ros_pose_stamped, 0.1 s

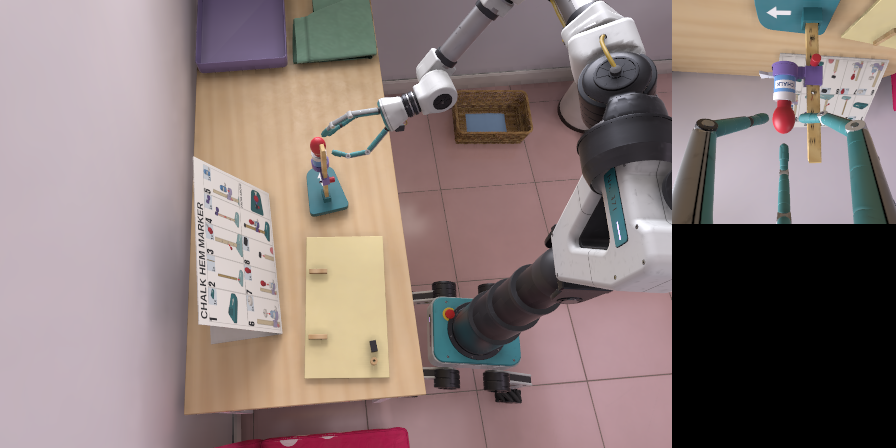R 505 -361 1001, 90 29 -33, -11 87 48, 53, tips 0 -33 199, 28 17 199, -29 17 199. Camera 437 299 2063, 4 -37 -93, -100 -6 -2
pose: {position: {x: 0.5054, y: -0.3614, z: 1.0011}, orientation: {x: 0.087, y: 0.811, z: 0.238, w: 0.527}}
gripper: {position: 0.0534}
thumb: {thumb_x: 0.0000, thumb_y: -0.0331, thumb_z: 0.1990}
index: {index_x: 0.0281, index_y: 0.0166, index_z: 0.1991}
middle: {middle_x: -0.0289, middle_y: 0.0169, middle_z: 0.1995}

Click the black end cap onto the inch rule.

pose: {position: {x: 0.4686, y: -0.3509, z: 1.0083}, orientation: {x: 0.127, y: 0.816, z: 0.231, w: 0.514}}
gripper: {position: 0.0531}
thumb: {thumb_x: 0.0000, thumb_y: -0.0331, thumb_z: 0.1988}
index: {index_x: 0.0285, index_y: 0.0167, index_z: 0.1992}
middle: {middle_x: -0.0291, middle_y: 0.0171, middle_z: 0.1995}
